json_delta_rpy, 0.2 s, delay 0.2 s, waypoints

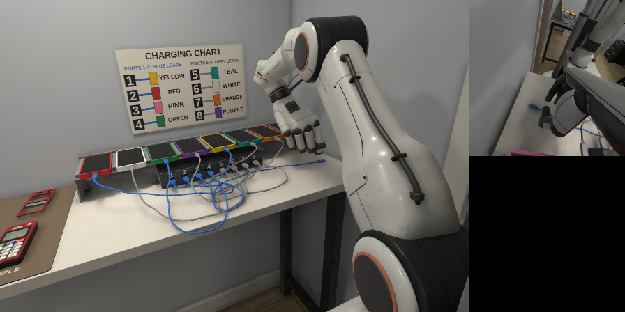R 564 -252 41, -1 -31 -95, -98 18 -5, 3, tips 24 49 155, 26 85 157, 9 61 105, -14 57 94, -30 56 84. Base. Camera -71 268 343, 87 -34 -36, -39 -92 -7

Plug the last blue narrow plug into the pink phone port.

{"arm": {"position": {"x": -0.2, "y": -1.1, "z": -12.9}, "rotation": {"roll": -0.1, "pitch": -0.4, "yaw": -1.0}, "thumb": {"thumb_x": -0.2, "thumb_y": -0.4, "thumb_z": 0.0}, "index": {"index_x": -0.3, "index_y": -1.0, "index_z": -0.8}, "middle": {"middle_x": -0.1, "middle_y": 0.2, "middle_z": -0.7}, "ring": {"ring_x": 0.2, "ring_y": 1.5, "ring_z": -1.3}, "little": {"little_x": 0.3, "little_y": 0.0, "little_z": 0.0}}, "base": {"forward": -0.3, "left": 0.0, "turn_left": 0.0}}
